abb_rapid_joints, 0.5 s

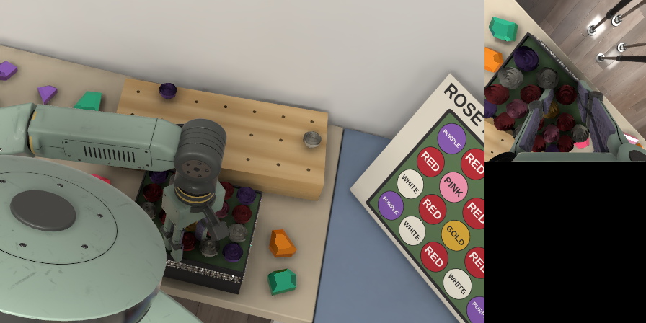R joints -81 102 64 141 61 96 48, 492 29 95, 0 0 -100, -92 40 0, 42. Torso joints 535. Base. Camera -137 -300 1261, 56 23 -79, 54 -83 13
MoveAbsJ [-80.6,102.1,63.5,141.2,61.5,96.3,48.3], vmax, fine, tool0;
g_MoveTo 42.2;
Set_torso [535.3];
Set_base [0.0,0.0,0.0];

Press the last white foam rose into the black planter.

MoveAbsJ [-80.2,103.7,59.9,138.9,58.0,98.2,48.5], vmax, fine, tool0;
g_MoveTo 42.1;
Set_base [-0.1,0.1,0.0];
